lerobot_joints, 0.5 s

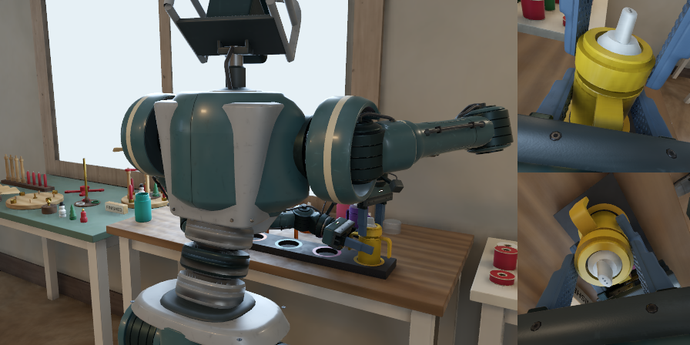R joints 96 36 -108 103 -88 75 -4, 445 -137 109, 0 0 -100, -94 33 0, 58. L joints 36 12 -57 76 -71 42 -79, 446 -143 64, 1 -98 -20, -100 -1 -1, 56. Torso joints 397. Base. Camera -666 -482 483, 83 52 -19, 53 -85 0
{"right_j1.pos": 95.9, "right_j2.pos": 35.9, "right_j3.pos": -107.5, "right_j4.pos": 103.3, "right_j5.pos": -88.3, "right_j6.pos": 75.1, "right_j7.pos": -4.5, "right_grip.pos": 52, "left_j1.pos": 35.6, "left_j2.pos": 12.2, "left_j3.pos": -57.3, "left_j4.pos": 76.5, "left_j5.pos": -70.8, "left_j6.pos": 41.8, "left_j7.pos": -79.0, "left_grip.pos": 51, "t1.pos": 397.3, "forward.pos": 0.0, "left.pos": 0.0, "turn_left.pos": 0.0}

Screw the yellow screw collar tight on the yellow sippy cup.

{"right_j1.pos": 96.9, "right_j2.pos": 35.8, "right_j3.pos": -108.4, "right_j4.pos": 103.4, "right_j5.pos": -87.8, "right_j6.pos": 74.5, "right_j7.pos": 63.2, "right_grip.pos": 48, "left_j1.pos": 35.8, "left_j2.pos": 12.4, "left_j3.pos": -57.5, "left_j4.pos": 77.1, "left_j5.pos": -71.1, "left_j6.pos": 41.5, "left_j7.pos": -78.3, "left_grip.pos": 42, "t1.pos": 394.5, "forward.pos": 0.0, "left.pos": 0.0, "turn_left.pos": 0.0}
